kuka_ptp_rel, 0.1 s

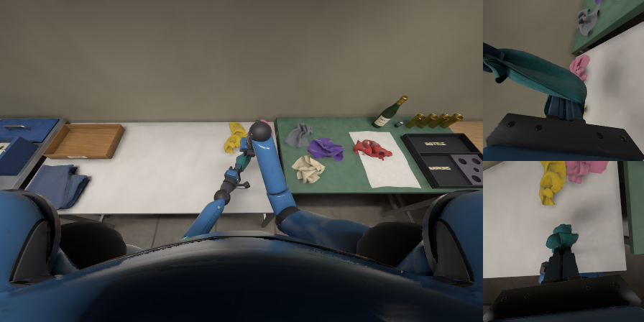R joints -22 15 111 3 -109 -155, 513 -27 308, 25 16 -95, 0 -99 -17, 7. L joints -28 -11 88 -123 -6 -136, 519 0 194, 90 -39 -17, -23 -9 -97, 6. Torso joints 841. Base. Head 0 60. Camera 97 0 950, 50 0 -87, 0 -100 0

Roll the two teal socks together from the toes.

R: PTP_REL {A1 -0.01, A2 0.01, A3 -0.25, A4 0.02, A5 -0.15, A6 0.72}
L: PTP_REL {A1 -0.02, A2 0.04, A3 -0.16, A4 -1.60, A5 -0.17, A6 -2.03}
L: GRIP(0.0)
